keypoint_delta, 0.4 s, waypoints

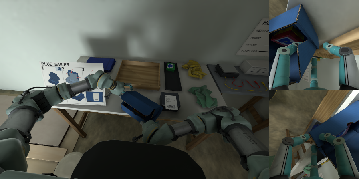R 86 638 276, 4 84 54, 4 -54 84, 32, tips 0 -24 147, 21 12 147, -21 12 147. L -49 582 488, 50 81 31, -80 29 53, 56, tips 0 36 147, 31 -18 146, -31 -18 147. Base. Head 6 48. Camera 690, 0 75 67, 100 0 0

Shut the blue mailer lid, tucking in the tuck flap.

R527500521489496506478501498i500500500m500501500 L499500496489498504490501524t500500500i500500500m500500500 B500500500 E499500
